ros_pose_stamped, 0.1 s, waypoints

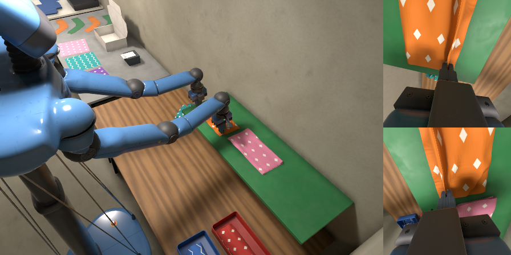R 745 -118 326, 12 0 -99, 99 -1 12, 3. L 746 107 325, 13 0 -99, -99 1 -13, 3. Base. Camera 73 -854 1348, 38 58 -72, 85 -53 2
right_pose: {position: {x: 0.7445, y: -0.1180, z: 0.3256}, orientation: {x: 0.708, y: 0.704, z: 0.046, w: 0.042}}
right_gripper: {position: 0.0025}
left_pose: {position: {x: 0.7463, y: 0.1066, z: 0.3248}, orientation: {x: -0.704, y: 0.708, z: -0.044, w: 0.045}}
left_gripper: {position: 0.0033}
base: {forward: 0.0000, left: 0.0000, turn_left: 0.000}

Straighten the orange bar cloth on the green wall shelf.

right_pose: {position: {x: 0.7658, y: -0.1183, z: 0.3789}, orientation: {x: 0.698, y: 0.694, z: 0.123, w: 0.123}}
right_gripper: {position: 0.0000}
left_pose: {position: {x: 0.7666, y: 0.1069, z: 0.3779}, orientation: {x: -0.694, y: 0.698, z: -0.122, w: 0.124}}
left_gripper: {position: 0.0000}
base: {forward: -0.0001, left: -0.0001, turn_left: 0.000}
